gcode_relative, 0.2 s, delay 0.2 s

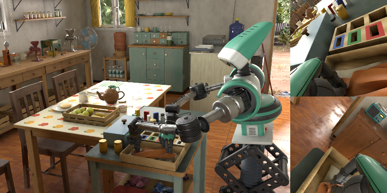R 370 231 856, 1 0 -100, -5 100 0, 0, tips 15 37 125, 24 48 125, 7 49 126, -10 41 57, -22 41 52. L 554 237 833, -1 -1 -100, -52 85 0, 0, tips 16 -40 125, 24 -48 125, 6 -49 126, -10 -43 56, -22 -42 51. Base. Camera -79 1595 1594, 38 -88 -29, -92 -39 -2

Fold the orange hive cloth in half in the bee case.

T1 G91 G1 X1.1 Y-2.6 Z11.5
